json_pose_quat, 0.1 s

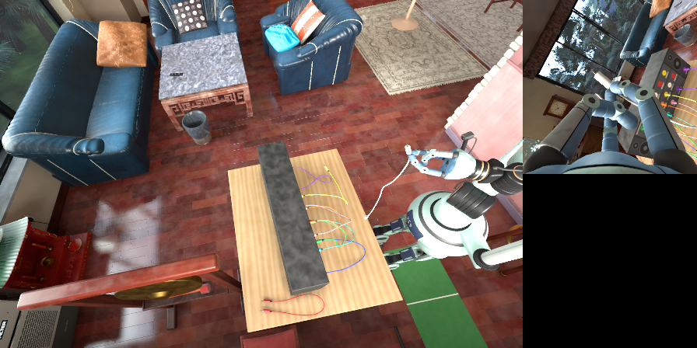R 340 -47 616, 88 -47 -2, -3 -1 -100, 13, tips 0 28 99, 7 5 146, -6 5 146. Base. Camera 785 353 1254, 5 -51 -86, -99 6 -9
{"arm": {"position": [0.340, -0.047, 0.616], "rotation": [0.355, -0.373, 0.610, -0.603], "gripper": 0.013, "thumb": [0.000, 0.028, 0.099], "index": [0.007, 0.005, 0.146], "middle": [-0.006, 0.005, 0.146]}, "base": [0.000, 0.000, 0.000]}

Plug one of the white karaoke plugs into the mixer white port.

{"arm": {"position": [0.353, -0.028, 0.601], "rotation": [0.352, -0.404, 0.599, -0.595], "gripper": 0.014, "index": [-0.008, 0.004, 0.138], "middle": [0.008, 0.004, 0.139]}}
